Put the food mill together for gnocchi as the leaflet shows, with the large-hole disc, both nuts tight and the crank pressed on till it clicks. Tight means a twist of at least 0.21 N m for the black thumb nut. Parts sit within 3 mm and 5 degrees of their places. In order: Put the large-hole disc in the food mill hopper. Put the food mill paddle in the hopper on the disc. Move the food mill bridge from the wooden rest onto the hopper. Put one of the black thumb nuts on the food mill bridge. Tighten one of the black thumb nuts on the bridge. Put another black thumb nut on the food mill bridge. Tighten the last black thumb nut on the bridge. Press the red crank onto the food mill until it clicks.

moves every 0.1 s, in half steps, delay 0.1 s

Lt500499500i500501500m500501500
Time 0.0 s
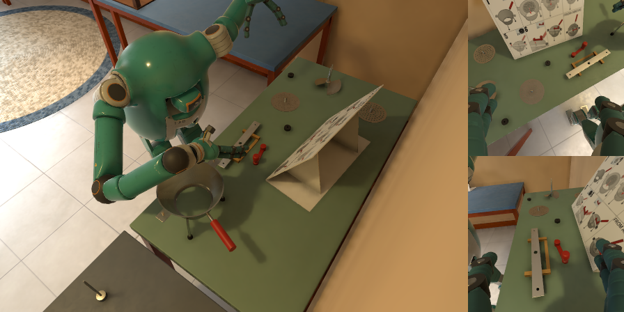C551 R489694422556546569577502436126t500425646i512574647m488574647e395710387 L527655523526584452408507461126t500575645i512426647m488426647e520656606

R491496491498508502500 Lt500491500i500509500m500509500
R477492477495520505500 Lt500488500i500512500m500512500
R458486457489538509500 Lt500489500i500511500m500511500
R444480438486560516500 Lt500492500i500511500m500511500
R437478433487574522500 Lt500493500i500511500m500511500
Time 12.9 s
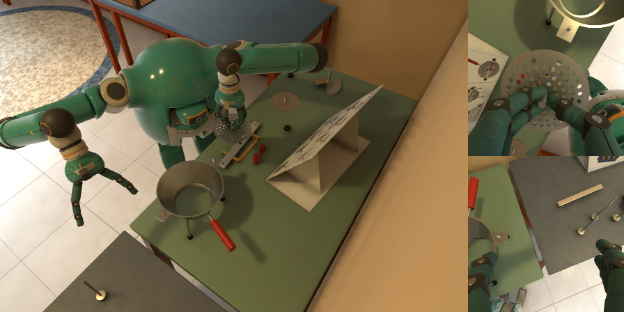C551 R412678355530585457419500442126t500425646i512574647m488574647e336665408 L492684427501600501404500528000t500509644i512493646m488492646e556644459

L434500403498520502500
L434504405498520502500
L434504403498520500500
L436510403498518500500
L438520409498516502500
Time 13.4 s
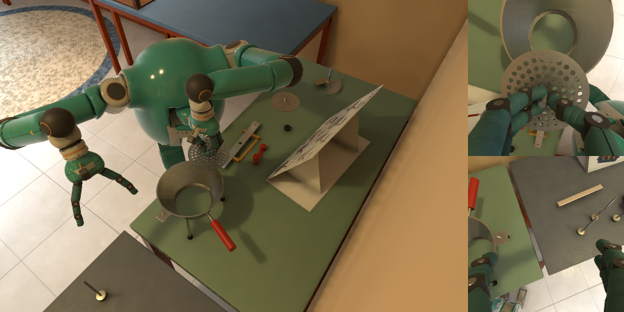C551 R412678355530585457419500442126t500425646i512574647m488574647e336665408 L474685401501600501411500546000t500509644i512493646m488492646e533644442

L448530422498514502500
L465534446498510502500
L482532470498506502500
L497520488498504500500
hold
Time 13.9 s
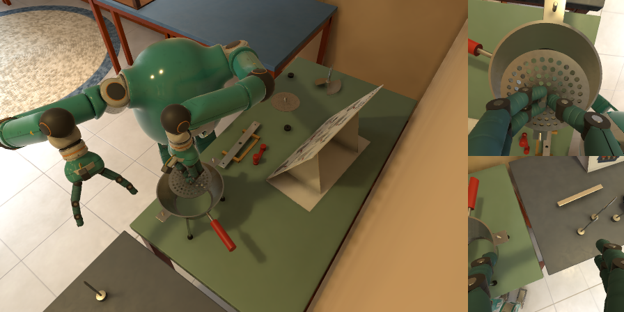C551 R412678355530585457419500442126t500425646i512574647m488574647e336665408 L462691384500600501416500555000t500509644i512493646m488492646e515650434

hold
hold
L498520500496500500500
L496542500494500499500
L496564502493500495500
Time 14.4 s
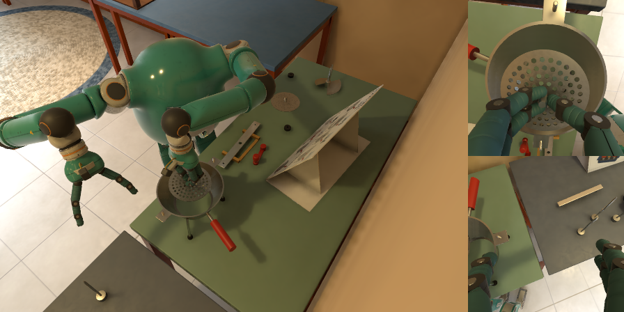C551 R412678356531585457419500442126t500425646i512574647m488574647e336665408 L461696384500600498417501556000t500509644i512493646m488492646e516651434

L494574503493498495500
L494574503494498497500
L496568500
L498556500
L500544500
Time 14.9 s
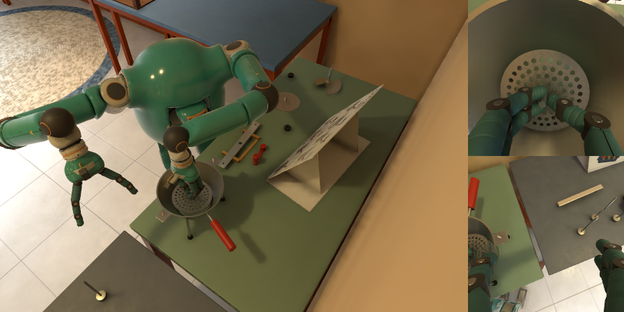C551 R412678355530585457419500442126t500425646i512574647m488574647e336665408 L460713384504600494417506555000t500509644i512493646m488492646e519659432

L500530500
L498520500
L500516500
L500512500
L500508500
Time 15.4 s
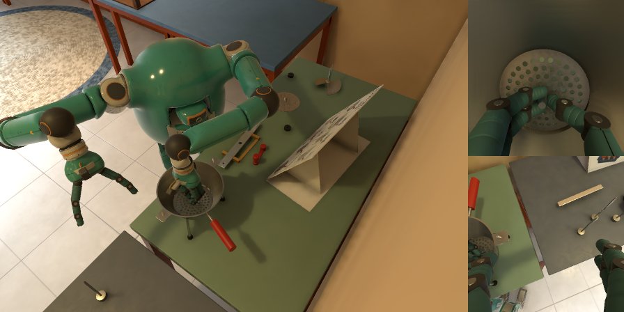C551 R412678356530585457419500442126t500425646i512574647m488574647e336665408 L460721384503600494417506555000t500509644i512493646m488492646e520663431

L500508498
hold
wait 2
Lt500499499i500500499m500501499
Lt500507501i500492501m500493500
Lt500512501i500487501m500488500
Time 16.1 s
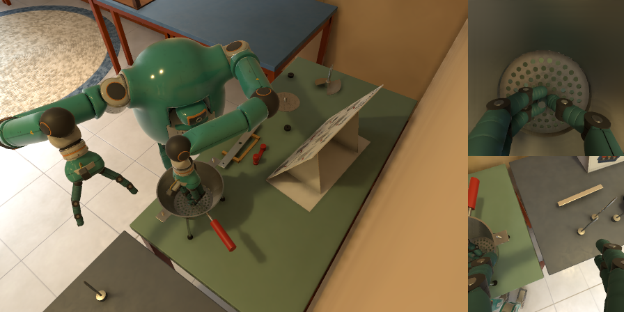C551 R412678356530585457419500442126t500425646i512574647m488574647e336665408 L460722384503600494417506555000t500509644i512493646m488492646e520664431

Lt500512501i500487501m500488501
Lt500507501m500491501
Li500497500m500496500
Lm500499500
hold
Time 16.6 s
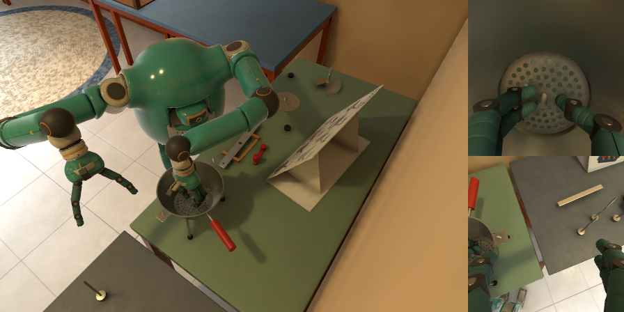C551 R412678355530585457419500442126t500425646i512574647m488574647e336665408 L460722384503600494417506555024t500521646i512480647m488479646e520664431

hold
L500482502
L502458502t500501500
L504428503
L511412509498494500500
L533410522492470503500e537442526
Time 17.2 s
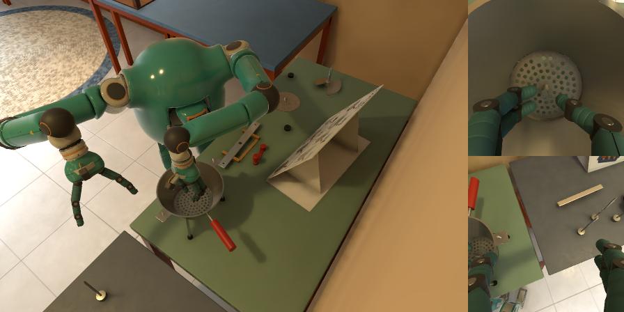C551 R412678355530585457419500442126t500425646i512574647m488574647e336665408 L461714384503600494417506555025t500522646i512480647m488480646e520660432

L553424536489444507500e567444538
L561440541485428508500e572454542
L562452543483420506500
L557462541482418502500
L553466538482418498500
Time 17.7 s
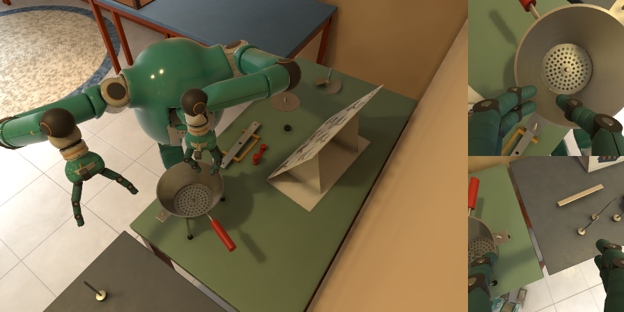C551 R412678356530585457419500442126t500425646i512574647m488574647e336665408 L473695393504598483400505507025t500522646i512480647m488480646e535646442

L553474538481416496500
L555478538481416494500
L555488540483416490500
L555496538484416488500e499462524
L555510538486416486500e487452526
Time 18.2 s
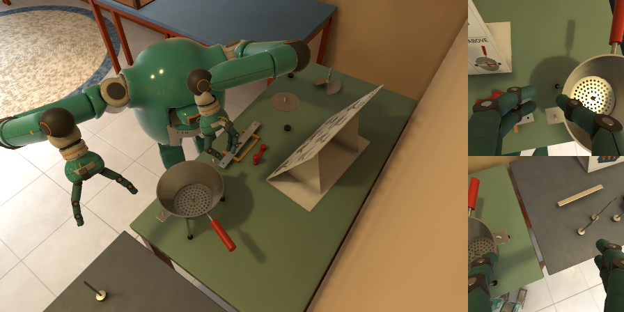C551 R412678356531585457419500442126t500425646i512574647m488574647e336665408 L490688404527593476429502430025t500522646i512480647m488480646e542637451

L557522539488416483500e482458520
L559538539492418481500e479470511
L563548539494422481500e486486502
L568558542496440484500e514508502
L570568546499462490500e537522507
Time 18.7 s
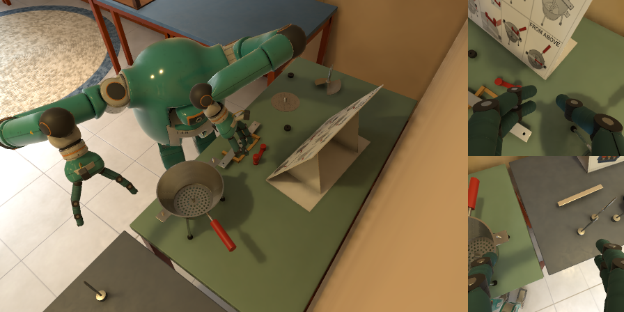C551 R412678355531585457419500442126t500425646i512574647m488574647e336665408 L507696416553585497495500400025t500522646i512480647m488480646e538628456

L568568542500482496500e548526516
L559562537
L542548527
L526530517
L513516508
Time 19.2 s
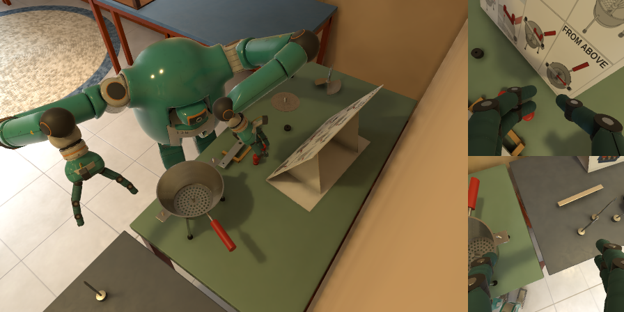C551 R412678356531585457419500442126t500425646i512574647m488574647e336665408 L522712426555583503507499400025t500522646i512480647m488480646e549634459

hold
hold
hold
B500498502
B502494509
B504488518
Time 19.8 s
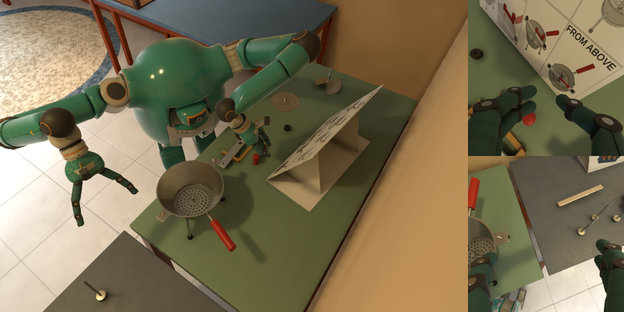C551 R413678355531585457419500441126t500425646i512574647m488574647e335665408 L523713427555584503507500400025t500522646i512480647m488480646e551635460

B507481527
B509475534
B510470540
B511467545
B513466548
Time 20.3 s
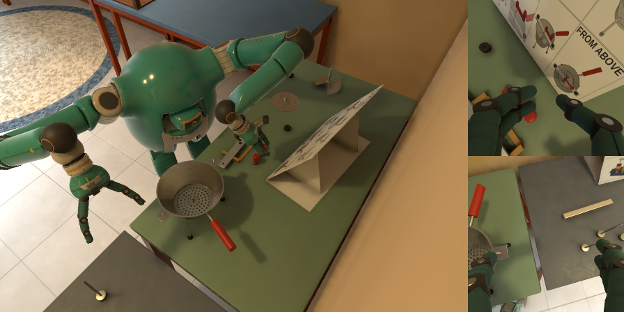C551 R420678345535585460425500434126t500425646i512574647m488574647e338665389 L523713428554584509517500401025t500522646i512480647m488480646e546635464

B513466548
B512467547
B511470543
B510474538
B508478531
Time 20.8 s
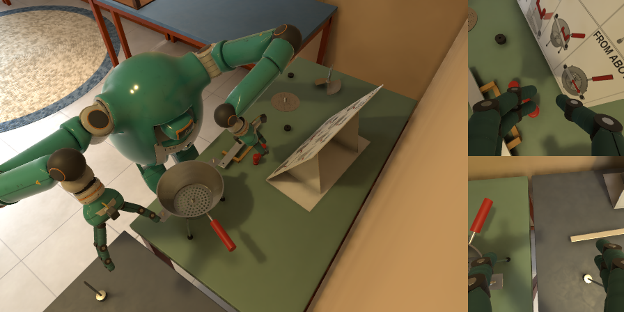C551 R435678329542585468439500421126t500425646i512574647m488574647e346665360 L521713429552583519535500406025t500522646i512480647m488480646e538635469

B506484523
B503490514
hold
hold
hold
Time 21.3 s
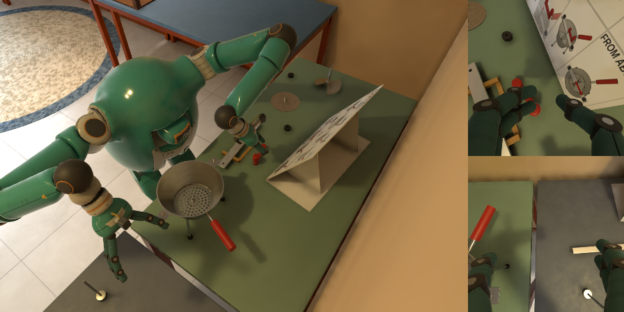C551 R441678325544585470444500417126t500425646i512574647m488574647e351665347 L520713430550583522541500409025t500522646i512480647m488480646e534635471

hold
hold
hold
hold
L512498517
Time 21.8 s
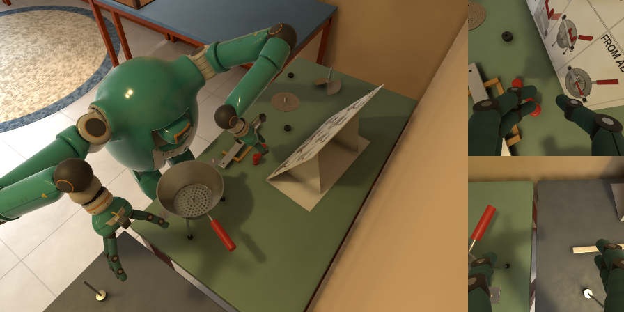C551 R441678325544585470444500417126t500425646i512574647m488574647e351665348 L520713430550583522541500409025t500522646i512480647m488480646e534635471

L526496535
L544492559
L556490576
L565488587e527506620
L568488590e518512629
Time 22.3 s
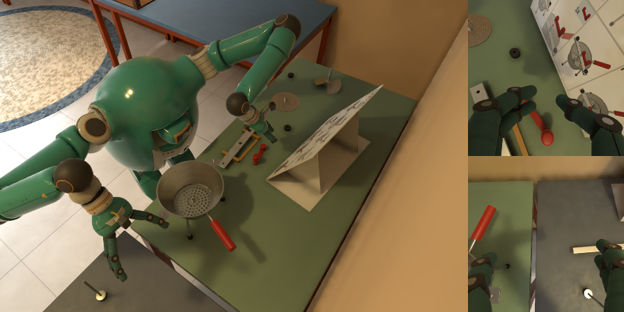C551 R441678325544585470444500417126t500425646i512574647m488574647e351665348 L530711444550584522541500409025t500522646i512480647m488480646e540636486

L568488592e508520634
L568490592
L568486592
L566488595
L566488593
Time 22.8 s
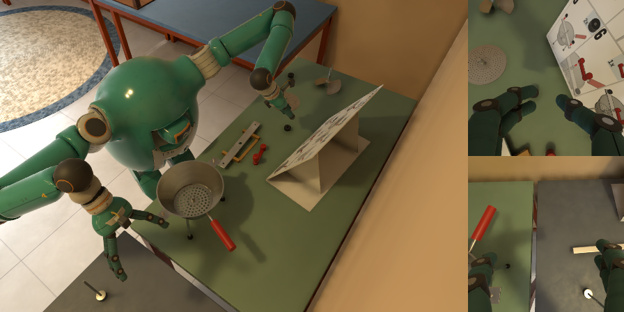C551 R441678325544585470444500417126t500425646i512574647m488574647e351665348 L547708466550584522540500409025t500522646i512480647m488480646e541643523

L566488591
L568488592
L568488592
L568488592e449558575
L566488593
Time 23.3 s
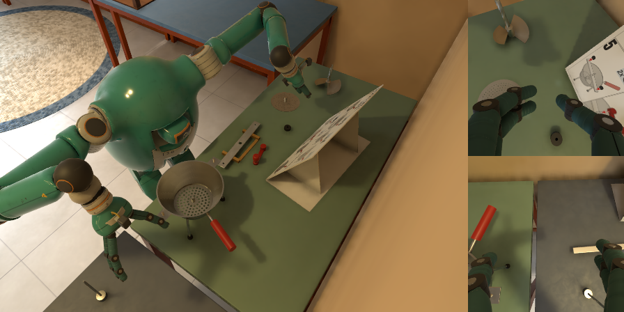C551 R441678325544585470444500417126t500425646i512574647m488574647e351665348 L567705493550584522541500409025t500522646i512480647m488480646e530658553

L566488591
L566486593
L566486591e463528531
L568488590e471526524
L568488590e478520517
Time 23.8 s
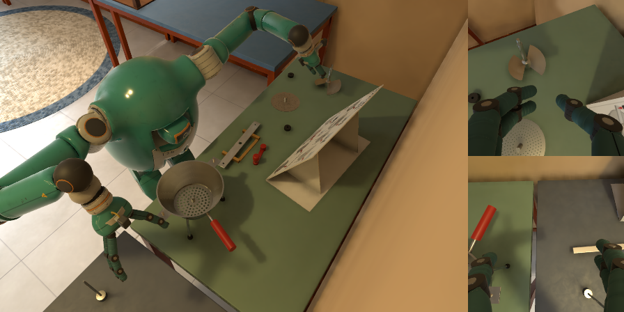C551 R441678325544585470444500417126t500425646i512574647m488574647e351665348 L583701515550584522540500409025t500522646i512480647m488480646e517669566

L566488591e481510512
L561490583e489504507
L556490576e496502502
L543490555
L527496537
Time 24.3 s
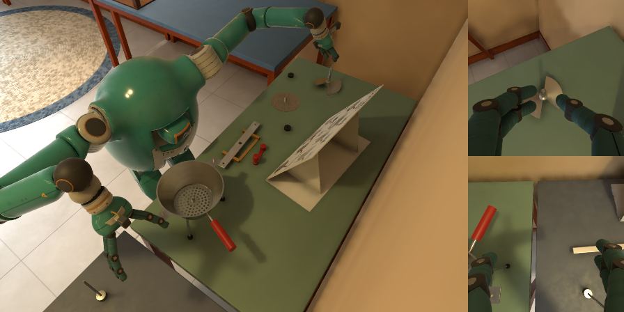C551 R441677325544585470444500417126t500425646i512574647m488574647e351665348 L600698539550584522540500409025t500522646i512480647m488480646e513672569

L512496517
hold
hold
hold
L502504500495500511500
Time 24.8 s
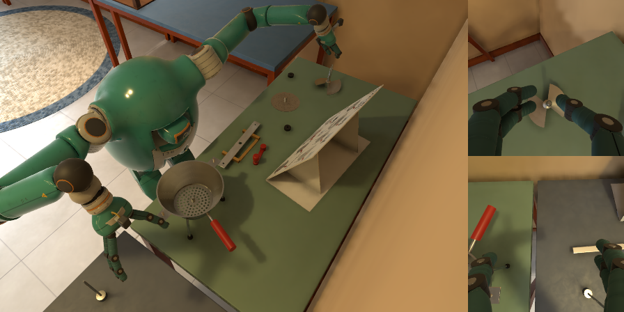C551 R441678325544585470444500417126t500425646i512574647m488574647e351665348 L603698544550583522540500409025t500522646i512480647m488480646e513671569

L504508500489500524500
L507514495482500536500
L509518493480500547500
L509522493478502551500
L509524495478502547500
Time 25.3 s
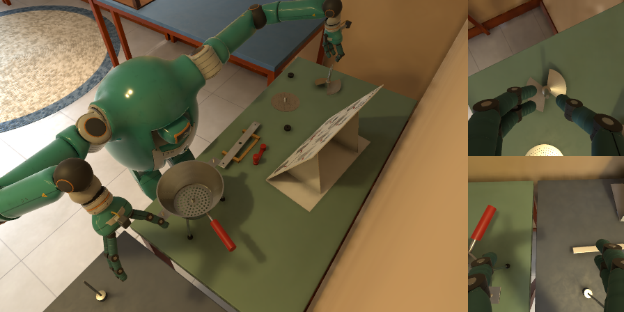C551 R441678325544585470444500417126t500425646i512574647m488574647e351665348 L604701543527595513541500409025t500522646i512480647m488480646e521665563

L508536497482500534500
L506550499490498519500
L502558500497498508500
L500556500
L500544500
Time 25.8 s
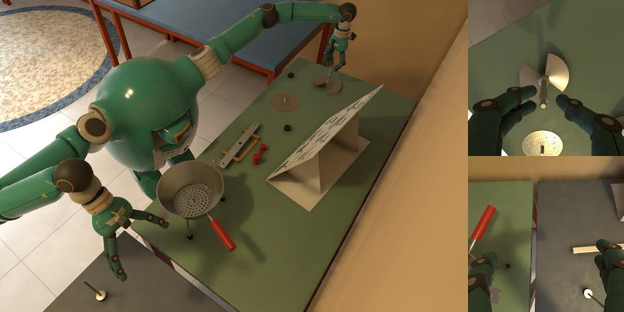C551 R441678325544585470444500417126t500425646i512574647m488574647e351665348 L605714542500600500541500409025t500522646i512480647m488480646e531659552

L500532502t500496500i500503500m500503500
L500516502t500495500i500505500m500505500
Lt500495500i500505500
L500500500t500495500i500505500m500505500
Lt500495500i500505500m500505500
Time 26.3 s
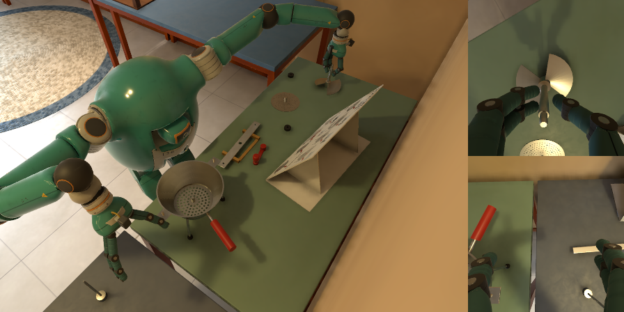C551 R441678325544585470444500417126t500425646i512574647m488574647e351665348 L605719542500600500541500409017t500517646i512484647m488483646e530659552

Lt500495500i500505500m500505500
Lt500495500i500505500m500505500
Lt500495500i500505500m500505500
Lt500495500i500505500m500501500
Lt500500499i500505500
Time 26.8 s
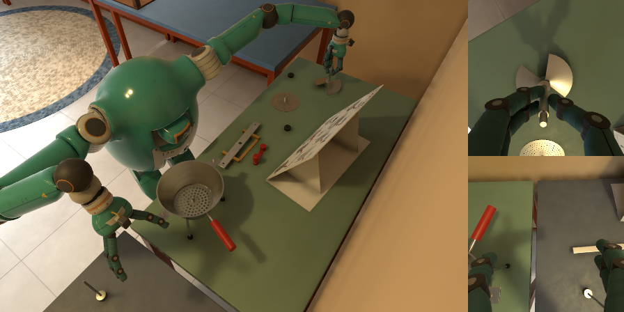C551 R441678325544585470444500417126t500425646i512574647m488574647e351665348 L605719542500600500541500409003t500511646i512491647m488489647e530659552

Lt500496498i500502499m500504498
Lt500493497i500503498m500507497
Lt500492497m500508498
Li500503498m500508497
Li500502499
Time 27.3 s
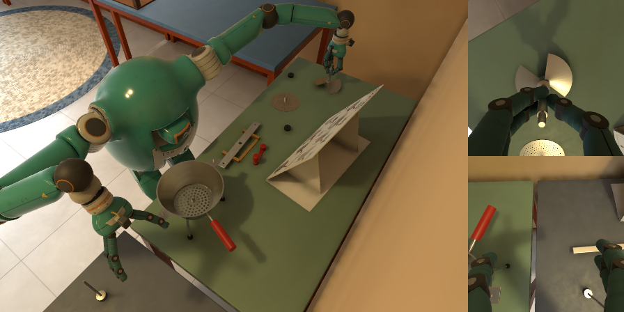C551 R441678325544585470444500417126t500425646i512574647m488574647e351665348 L605719542500600500541500409000t500509645i512495645m488489647e530659552

Lt500493497m500507497
hold
L500498498
L493484493500502500500
L484466484500504500500
L467450464500510500500
L449442446500516500500
L438440435500520500500e481516525
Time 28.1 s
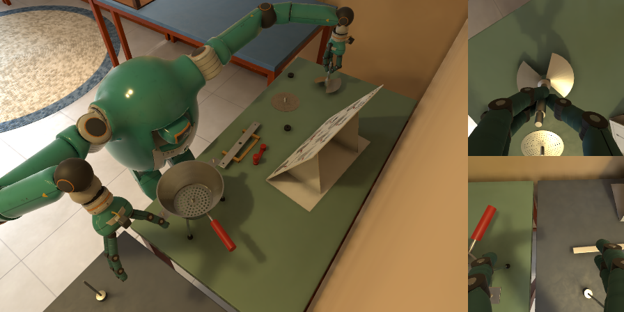C551 R441678325543585470444500417126t500425646i512574647m488574647e351665348 L603715540500600500539500408000t500508645i512496645m488490647e528660555

L433440430500524502500e488514516
L433440428500526502500
L432440426500526502500
L430440426500528502500
L430440424500530502500
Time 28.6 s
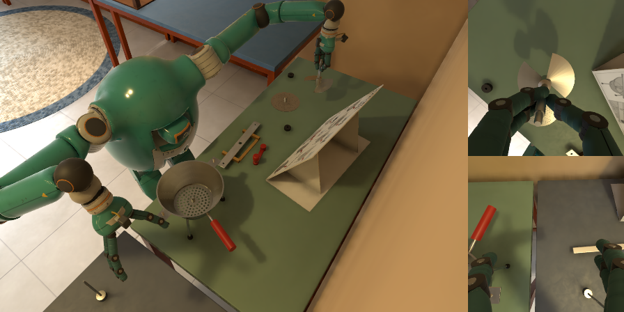C551 R441678325544585470444500417126t500425646i512574647m488574647e351665348 L586699522501600500520500402000t500508645i512496645m488490647e524662559

L430442424498532502500
L432446424498534502500
L430450420500534502500
L428454420500534502500
L425458419500536502500
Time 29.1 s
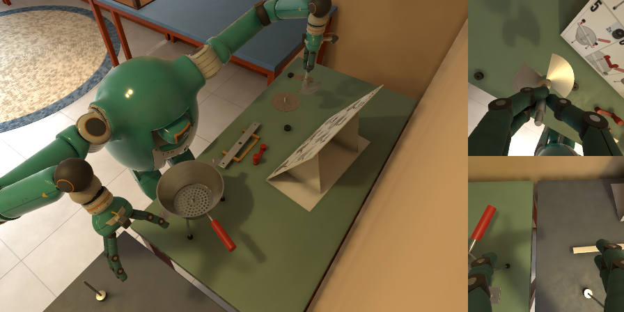C551 R441678325543585470444500417126t500425646i512574647m488574647e351665348 L568684501501600500491500400000t500508645i512496645m488490647e528658555

L425462419498536502500
L425470417498536502500
L425476415500536502500
L423480415500536502500
L421486415498538500500
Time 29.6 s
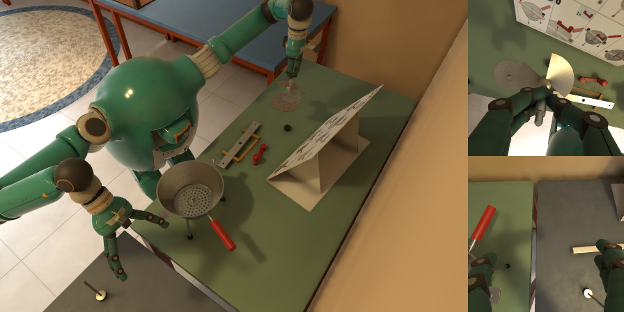C551 R441678325543585470444500417126t500425646i512574647m488574647e351665348 L546674477501600501457501410000t500508645i512496645m488490647e534649543

L423490415498536500500
L423494413500536502500e515458424
L423498413500536502500e510456418
L421498415498536502500e506460415
L421498415498536502500e501462409
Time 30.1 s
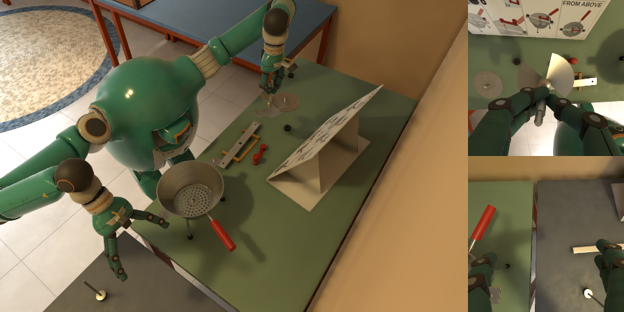C551 R441678325543585470444500417126t500425646i512574647m488574647e351665348 L525672454501600501429501430000t500508645i512496645m488490647e539638523

L423500415498536500500e496466404
L423498413498536500500e489468399
L423498415498534502500e483472397
L421498415500534502500e475474398
L421498415500532500500
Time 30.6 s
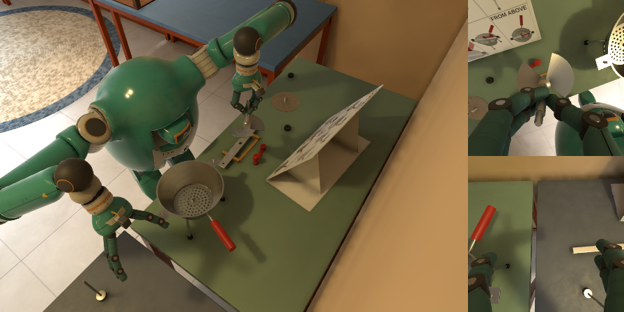C551 R441678325543585470444500417126t500425646i512574647m488574647e351665348 L504672431500600500410500457000t500508645i512496645m488490647e537629497

L423498415498532500500
L423498415498530500500
L423500417498528502500e448492404
L421502415498528502500e440494409
L423504415498528500500
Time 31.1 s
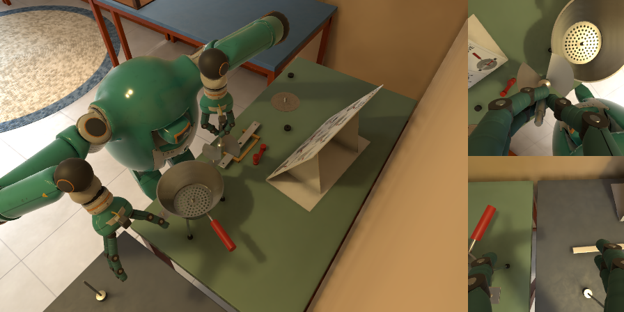C551 R441678325543585470444500417126t500425646i512574647m488574647e351665348 L483672408500600501401500484000t500508645i512496645m488490647e526625468

L423508417498526500500
L428518424498522500500
L437528433498518500500
L458532453500514500500
L479530474498510500500
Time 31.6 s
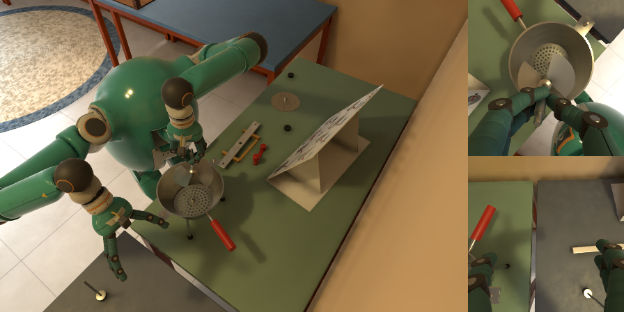C551 R441678325543585470444500417126t500425646i512574647m488574647e351665348 L464677387500600500400500506000t500508645i512496645m488490647e509629446

L493520491
hold
hold
hold
L498516500502500498500
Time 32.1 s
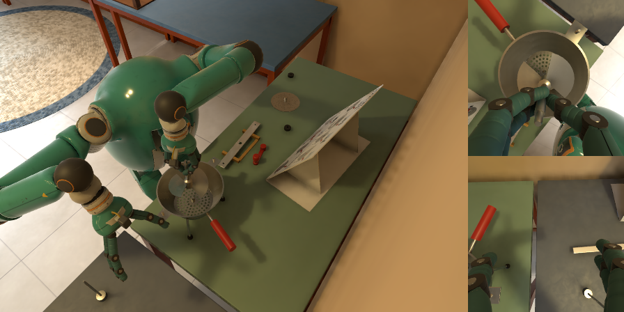C551 R441678325544585470444500417126t500425646i512574647m488574647e351665348 L461681383500600500401500511000t500508645i512496645m488490647e506631443

L498538500503500496500e495506493
L498554500503500494500
L498556498501500494500
L498550500501500496500
L500536500
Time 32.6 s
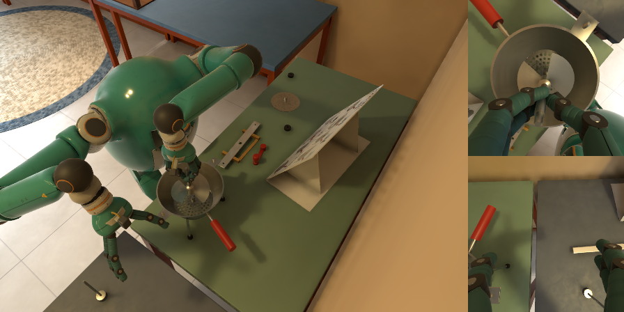C551 R441678325544585470444500417126t500425646i512574647m488574647e351665348 L461691383504600502401504511000t500508645i512496645m488490647e506634440

L500516500
L500504500
hold
hold
hold
